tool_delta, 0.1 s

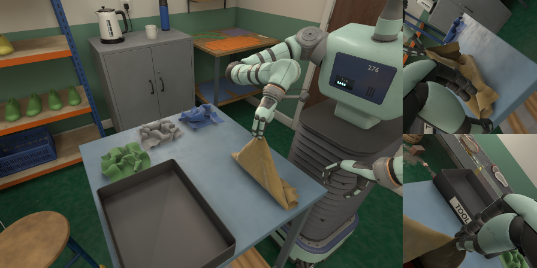R 170 415 538, -12 99 -12, -66 -17 -73, 0, tips 13 35 105, 19 41 105, 4 39 106. L 349 464 379, -17 98 2, 55 11 -83, 36, tips 13 -15 104, 18 -63 106, 4 -64 105. Base. Camera 576, -1 60 80, 100 1 0

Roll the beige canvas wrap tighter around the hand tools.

R500500500500500500501t502525489i496485492m500493496 L508474502497485500494t500497500i500502500m500501500
